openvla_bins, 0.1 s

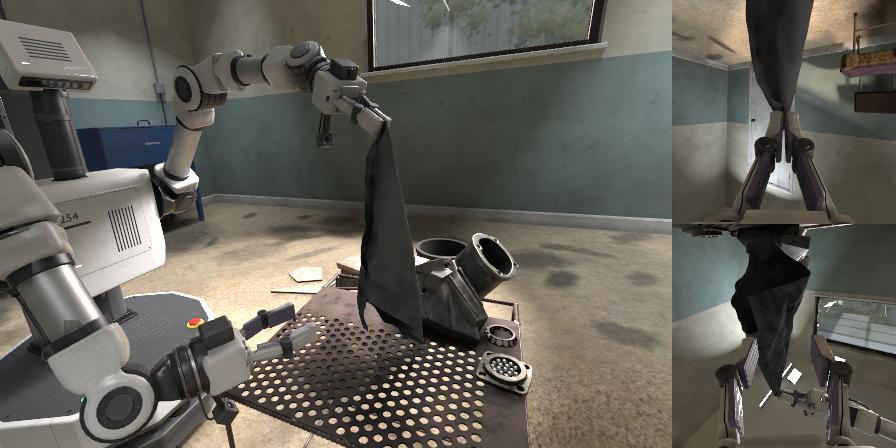R -58 144 473, 82 -24 52, -56 -23 79, 54. L 59 -142 461, 49 65 -58, 85 -21 49, 1. Camera 814, -6 -95 -30

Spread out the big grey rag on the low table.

137 132 125 130 119 121 132 128 128 128 128 128 128 0
